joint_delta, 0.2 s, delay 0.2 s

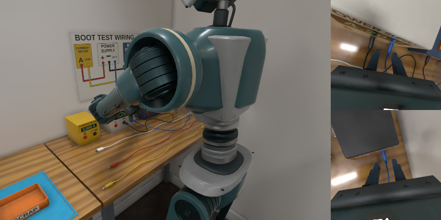R joints 43 60 -59 79 36 -65 -152, 526 -522 890, 33 -43 -84, -9 -90 43, 32. L joints 55 -2 -76 66 37 -66 -105, 533 -111 889, 39 -23 -89, 7 -96 28, 32. Torso joints 493. Base. Camera -241 535 1359, 59 -71 -39, -75 -66 4

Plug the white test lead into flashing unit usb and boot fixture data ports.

R463527543584496387756500 L476565519643441323724500 B500500500
